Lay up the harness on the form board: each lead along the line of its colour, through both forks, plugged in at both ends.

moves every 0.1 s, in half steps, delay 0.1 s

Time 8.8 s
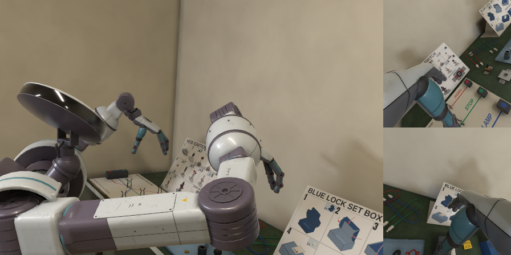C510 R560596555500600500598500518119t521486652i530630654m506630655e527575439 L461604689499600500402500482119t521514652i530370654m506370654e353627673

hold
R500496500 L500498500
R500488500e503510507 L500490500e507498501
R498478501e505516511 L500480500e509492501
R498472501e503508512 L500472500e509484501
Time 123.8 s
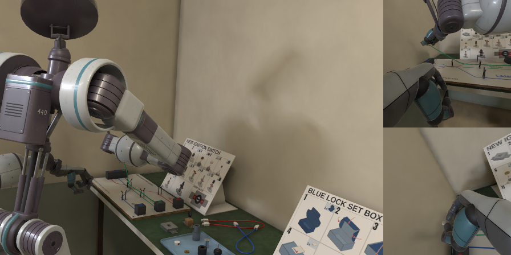C510 R411629773458550576588503547001t525542633i527571636m509556578e491600639 L385662698549587491453518414009t524463634i526421635m508446593e267628597

R498510520505512491500
R497520523502512490500t502509496i502490494m500500501
R495538519499508492500t502508496e463506516
R492552517498504494500t502510496i502489494e468508512
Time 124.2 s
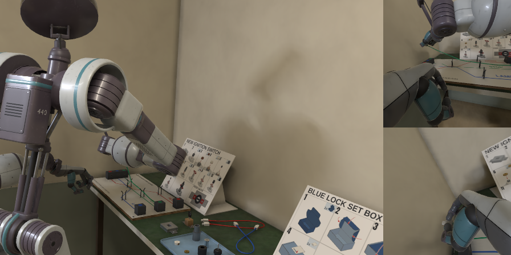C510 R411632777466551579591497541001t525542633i528571636m509556578e483601642 L385662698549587491453518414009t524463634i526421635m508446593e267628597

R492558512498502496500t502508497i501491495e472514506
R494562507e474518500
R501550506497502499500
R505538507497506497500
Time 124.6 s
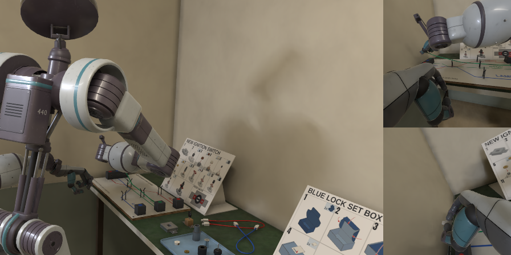C510 R410646779469553579592496539001t525542633i527571636m509556579e478605643 L385662699549587491453518414009t524463634i526421635m508446593e267628597

R513528510494512496500
R519520514492516497500t501509496i502490494
R527508517489518496500
R533508516489518494500i502491495e476488521
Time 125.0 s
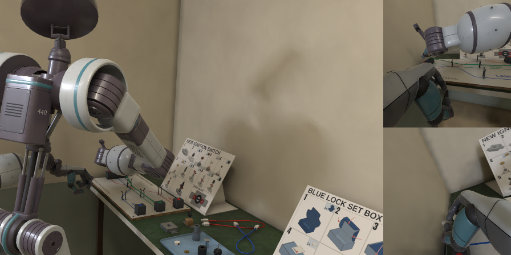C510 R414650782477557579595495531001t525542633i527571636m509556579e472605645 L385662699549587491453518414009t524463634i526421635m508446593e267628597

R536506517489518496500t502510496i502489494e478486520
R539506516489520496500t502512495i502488493e477488518
R540506513489520496500t502511495
R542504512489518496500t502512495
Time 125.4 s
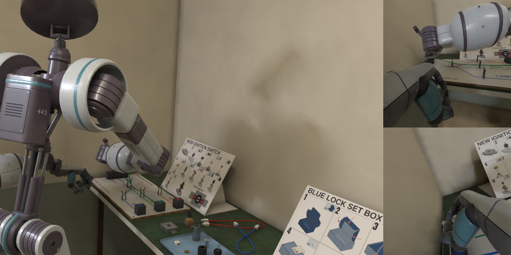C510 R422652785490564576598494518001t525542633i527571636m509556579e468603649 L385662698549587491453518414009t524463634i526421635m508446593e267628597

R547506513489518496500t502511495
R548508510489518496500t502512495
R549510503489516496500t502514494i503486492e491488510
R547510493490514498500t502516493i503484490e504490505
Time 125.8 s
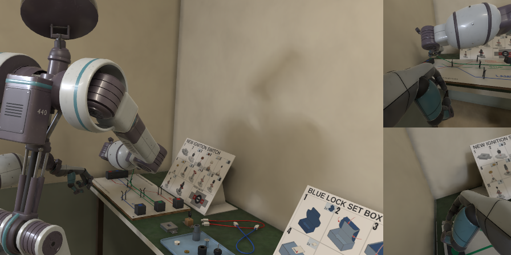C510 R433654787501570572600493506001t525542633i527571636m509556579e465601651 L385662698549587491453518414009t524463634i526421635m508446593e267628597

R533508479491504499500t503517492i504483489
R512510467493492499500t502518491i501482488
R494506461497484499500t502516492i499483489
R485502461500480500500t502515493i502485491
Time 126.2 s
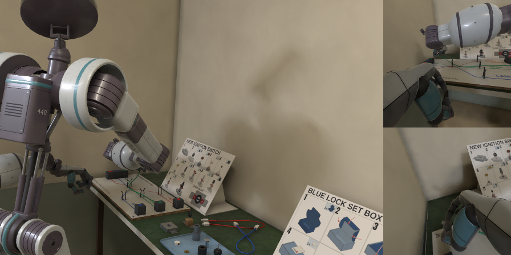C510 R438656781502574568599492506001t525542633i527571636m509556579e472603647 L385662699549586491453518414009t524463634i526421635m508446593e267628597

R481500465500480500500i503484490
R478502468498480501500t503517491i504483489e541502478
R477504473498480501500t503518491i504482489e536500482
R481506476500482500500t502516492i503484490e530500483
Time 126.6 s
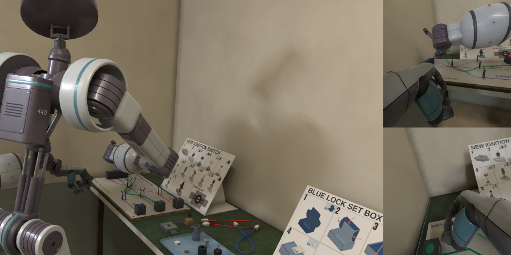C510 R433656774492574567597492521000t526543633i527570636m509556579e481604641 L385662698550586491453518414009t524463634i526421635m508446593e267628597

R480508478497482499500t502515493e524502485
R478506483497482499500t502511495i501488492m500500499e519500489
R477508488496484500500t501508497i496491494
R482506493496486500500
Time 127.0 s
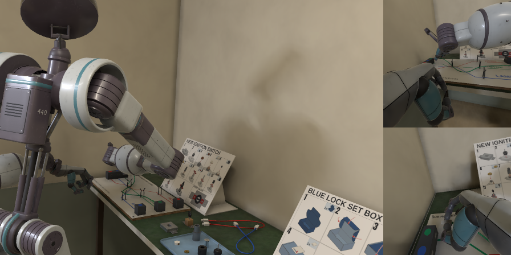C510 R428658769483575564593491535001t526542633i528571636m509556578e485604639 L385662698549586491453518414009t524463634i526421635m508446593e267628597

R486508497495488498500i500491495
R487508499494492496500m500500501
R489504500491496495500
R494504502491498495500
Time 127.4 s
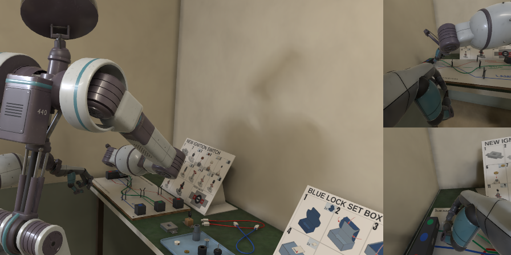C510 R425660768481578560591491541001t526542634i527571636m509556578e485603640 L385662698549587491453518414009t524463634i526421635m508446593e267628597

hold
R500500500
hold
hold
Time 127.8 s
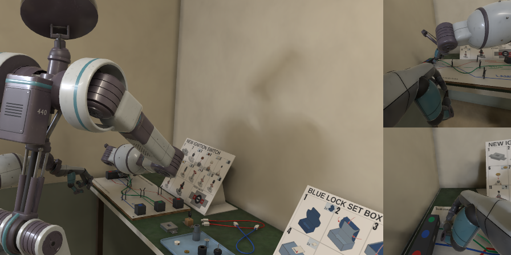C510 R425660769482580557591491541001t526542634i527571636m509556579e484603641 L385662698549587491453518414009t524463634i526421635m508446593e267628597

hold
R497502503500496500500
R495502504500494500500
R493502505500494500500
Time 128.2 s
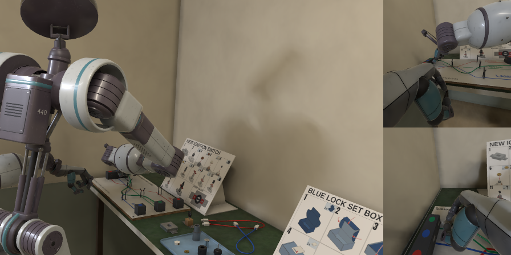C510 R424660769481580557590491544001t526542634i527571636m509556579e484603641 L385662698549587491453518414009t524463634i526421635m508446593e267628597

R492502506500496500500
R493500505
R496500502500498500500
R500500500
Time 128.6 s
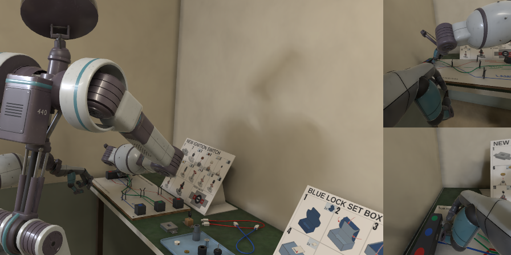C510 R423660770480580556588490546001t526542634i527571636m509556579e484602641 L385662699549586491453518414009t524463634i526421635m508446593e267628597

hold
hold
R499500503500494500500e510490502
R500500504500490500500
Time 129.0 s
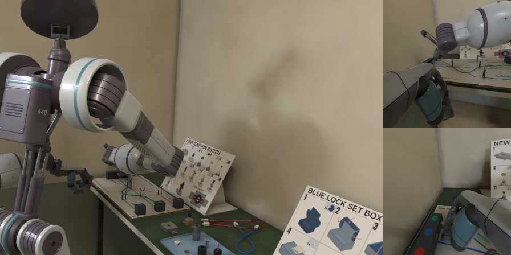C510 R423660770478580556587490548001t526542634i527571636m509556579e485602641 L385662698549586491453518414009t524463634i526421635m508446593e267628597

R500500504500492500500t501509496
R498500505t501508496i502491495
R497498508498498505500
R497500508497500508500
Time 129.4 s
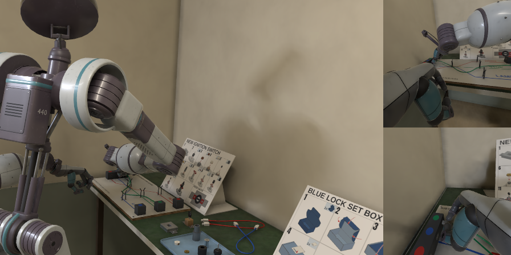C510 R422660771475580554586493551001t525542633i527571636m509556579e486601641 L385662698549587491453518414009t524463634i526421635m508446593e267628597

R496500506495500509500t501510495i502490494
R496500506493500509500t502512495i502488493
Rt502514494i502486492
R497500503502500499500t503516493i503484491
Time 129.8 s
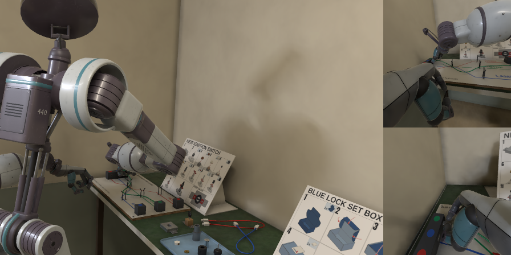C510 R422660772471581552586499551001t525542633i527571636m509556579e486601641 L385662698549587491453518414009t524463634i526421635m508446593e267628597

R494500502507500491500t503517492i504483490
R494500502510500483500t504518491i504482489
R493502503510500483500e487498510
R494502502509500485500t504518491
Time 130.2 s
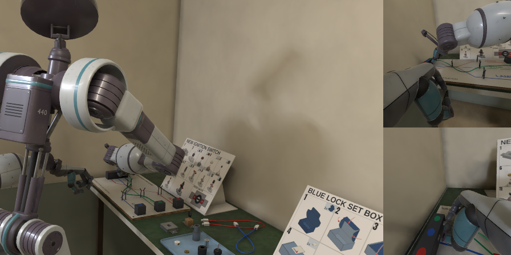C510 R422660772479580556586487550001t525543633i527571636m509556579e484601642 L385662698549587491453518414009t524463634i526421635m508446593e267628597

hold
R496502506500500500500
R496502506496500506500
R497500508493500509500
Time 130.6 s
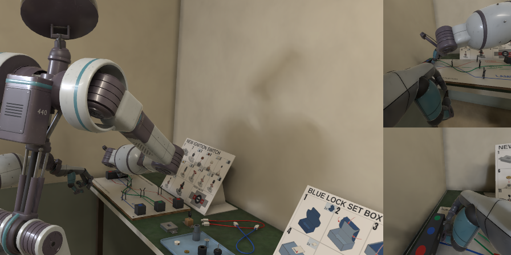C510 R422660772479580557585486550001t525543633i527571636m509556579e484601642 L385662698549587492453518414009t524463634i526421635m508446593e267628597

R497500508495500509500
R494502507
R494502507
hold
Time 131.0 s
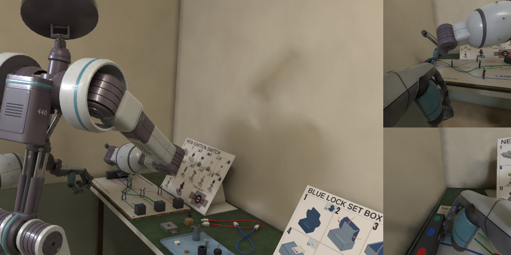C510 R422660772476580555586491550001t524543633i527571636m509556579e485601642 L385662698549587491453518414009t524463634i526421635m508446593e267628597

hold
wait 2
R493502509
R490502511499502498500
R488500514
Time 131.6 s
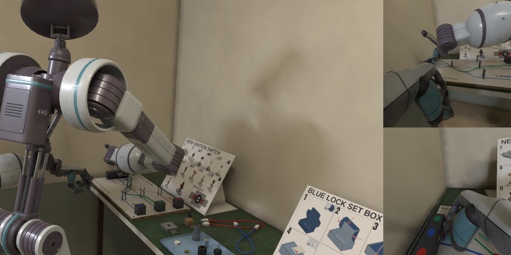C510 R422660772477580555586490550001t524543633i527571636m509556579e484601642 L385662698549587492453518414009t524463634i526421635m508446593e267628597

R487500516500502500500
Rt503518491
R488502514
hold
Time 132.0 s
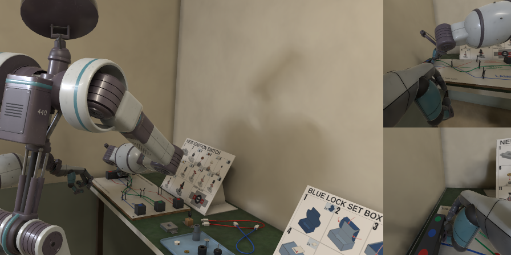C510 R422660773477580556587491549000t521543632i527571636m509556579e483601643 L385662698549587492453518414009t524463634i526421635m508446593e267628597

hold
hold
R494502507t503509497i502490495
R498502501t500499500i500499500
Ri500501500
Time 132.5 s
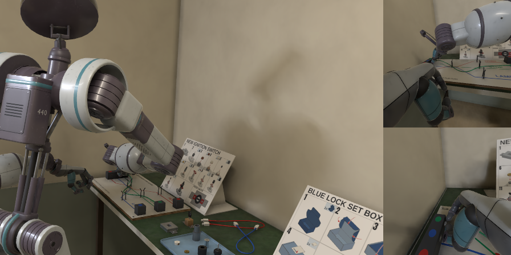C510 R422660773477580556587491549001t521542632i527572637m509556579e484601642 L385662699549587491453518414009t524463634i526421635m508446593e267628597

R498504501500500500500
R498502496499500503500t500499500i500501500
R500502496495502504500t500498500i500501500
R502500495495502504500t500494500i499505499m500500501
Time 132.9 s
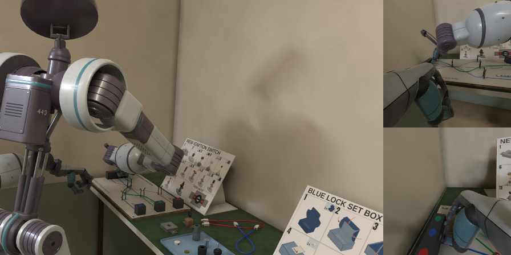C510 R422660772476580555587493549003t521541632i527573637m509556579e484602642 L385662698549586491453518414009t524463634i526421635m508446593e267628597

R503500492496502506500t501494501i499508499m500499506e508494499
R503500492496502506500t502497501i499505499m500500507
R504500494496502506500t502500501m500500507
R504502494496502506500t502502500i500499500m500500507
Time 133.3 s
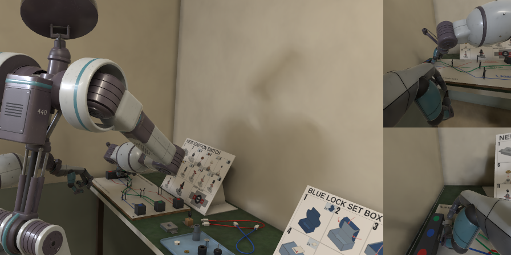C510 R422661770473581552588499547011t523536633i526580635m509556587e485601641 L385662698549587491453518414009t524463634i526421635m508446593e267628597

R504500494495502504500m500499506
R503498497497500503500m500499505
hold
hold
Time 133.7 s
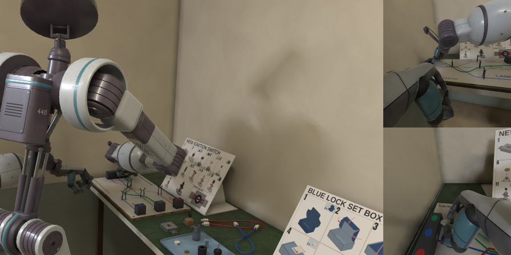C510 R423661770471581551588501547009t524538633i526579636m509554593e486601641 L385662698549587491453518414009t524463634i526421635m508446593e267628597

hold
Rt500502501i500496500
Rt500504500i501495500
Ri501495500
Rt500504500i501495500
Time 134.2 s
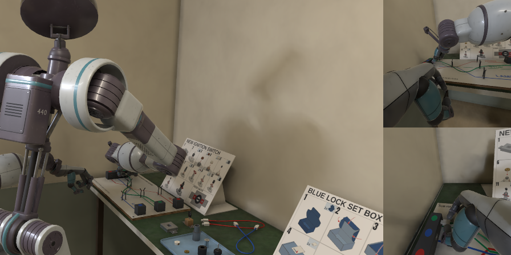C510 R423661770471581551588501547003t524541633i527574636m509554593e486601641 L385662698549587491453518414009t524463634i526421635m508446593e267628597

Ri500495500
Rt500503500i500499500
Rt500500499i500498499
Rt501503498i501495497m500500497
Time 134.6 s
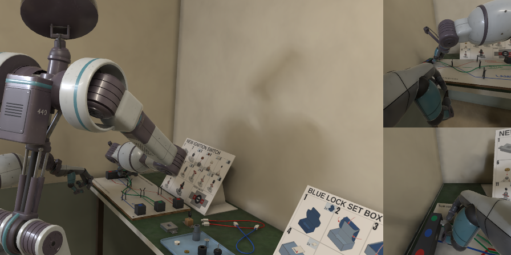C510 R423660770471581551588501547001t524542633i527572636m509554593e486601641 L385662698549587491453518414009t524463634i526421635m508446593e267628597

Rt501506496i502492495m500499496
hold
Rt501508497i502491496m500500496
Ri501491496m500500496
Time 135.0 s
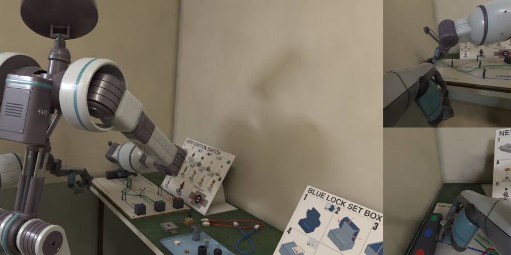C510 R423661770471581551588501547000t525543633i528571636m509554587e486601641 L385662698549587491453518414009t524463634i526421635m508446593e267628597

Rt500505498i500493497m500500496
Rt500506497m500500496
Rt500504499i501495498m500500496
Rt500503499m500500496
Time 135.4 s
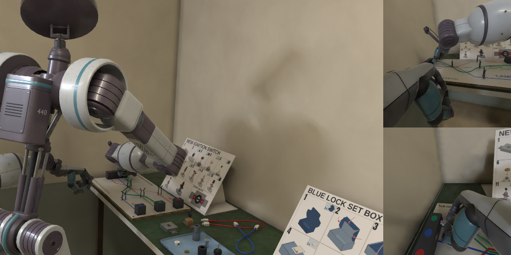C510 R423660769471581551588501547000t524542633i527571636m509554582e486601641 L385662698549587491453518414009t524463634i526421635m508446593e267628597

Rm500501497
hold
hold
R497502503t500506497i501493496
R494502507500502500500t501509496i502490495
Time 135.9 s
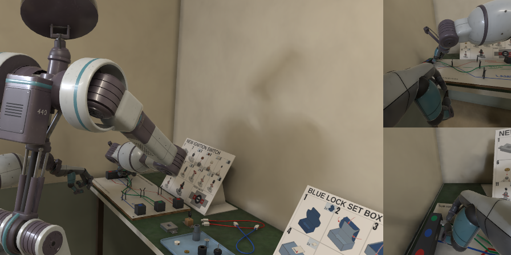C510 R423660770471581551588501547000t524542633i527571636m509555580e486601641 L385662698549587491453518414009t524463634i526421635m508446593e267628597

R491500510t501510495i502489494m500501500
R490500511t502512494i502487493m500501499
R488500514t503514494i503486492
R488500514500502500500t504515493i503484491
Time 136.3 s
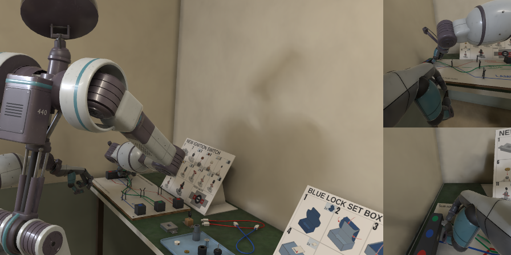C510 R422661771472581552589501546000t522543633i527571636m509556579e484601642 L385662698549587491453518414009t524463634i526421635m508446593e267628597

Rt505517492i504482489
Rt506517492
hold
hold
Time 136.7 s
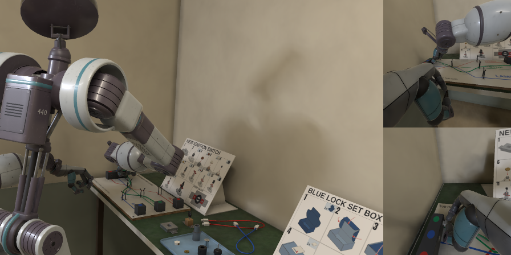C510 R422661771472581552589501545000t521543632i527572636m509556579e484601642 L385662698549587492453518414009t524463634i526421635m508446593e267628597

hold
R493500503
R496500500
R495502498
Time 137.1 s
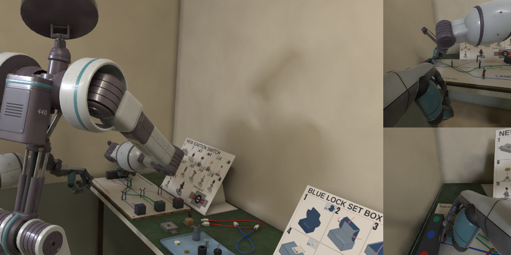C510 R422660771472581552589501545000t521543632i527572636m509556579e484601642 L385662698549587491453518414009t524463634i526421635m508446593e267628597

hold
R496502500
hold
hold
